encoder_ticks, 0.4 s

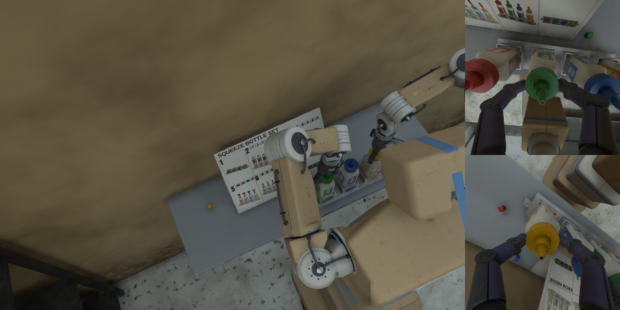R joints 103 16 -113 115 -67 3 65, 322 -149 969, 0 0 -100, -53 85 0, 42, tips 0 -29 145, 0 29 146. L joints 113 -9 -125 101 -48 15 -62, 321 45 969, 0 0 -100, 17 -99 0, 42, tips 0 29 146, 0 -30 146. Torso joints 581. Base. Camera -113 416 2286, 45 -7 -89, -40 -91 -13
3223,2230,762,3353,1282,2083,2784,42,0,-29,145,0,29,146,3338,1948,627,3202,1500,2220,1347,42,0,29,146,0,-30,146,581,0,0,2048

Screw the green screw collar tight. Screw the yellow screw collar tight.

3209,2233,780,3348,1262,2079,3373,27,0,-6,137,0,-3,134,3338,1947,624,3203,1504,2217,753,27,0,5,138,0,5,134,581,0,0,2048
